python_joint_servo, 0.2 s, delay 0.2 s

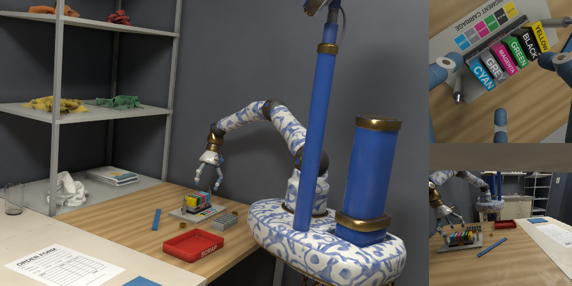R joints 21 62 30 65 -11 65 -51, 624 13 119, -12 29 -95, 63 76 16, 95, tips 0 -55 147, 48 27 146, -48 28 147. Torso joints 525. Base. Camera -920 1199 687, 77 -61 -19, -60 -79 10
arm.servo_j([0.368, 1.090, 0.525, 1.132, -0.195, 1.136, -0.884])
arm.gripper.move(0.095)
arm.move_thumb(0.000, -0.055, 0.147)
arm.move_index(0.048, 0.027, 0.146)
arm.move_middle(-0.048, 0.028, 0.147)
torso.move(0.525)
base.move(0.000, 0.000, 0.000)

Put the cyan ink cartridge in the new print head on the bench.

arm.servo_j([0.369, 1.123, 0.522, 1.124, -0.195, 1.116, -0.896])
arm.gripper.move(0.072)
arm.move_thumb(0.000, -0.046, 0.147)
arm.move_index(0.038, 0.022, 0.147)
arm.move_middle(-0.039, 0.022, 0.147)
